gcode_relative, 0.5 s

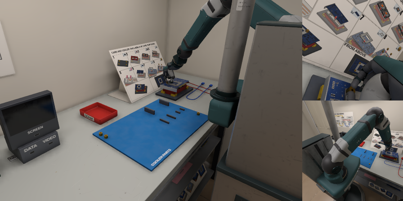R 323 612 67, 0 0 -100, 42 91 0, 2, tips 18 34 106, 18 58 109, 7 44 70. Base. Camera -625 25 478, 72 54 -43, 60 -80 2

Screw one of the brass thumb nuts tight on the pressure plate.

G91 G1 X0.0 Y0.0 Z0.0 A0.0 B0.0 C0.0 S4.9
M100 (thumb) -10.2 -0.8 -0.1
M100 (index) 8.4 2.1 0.8
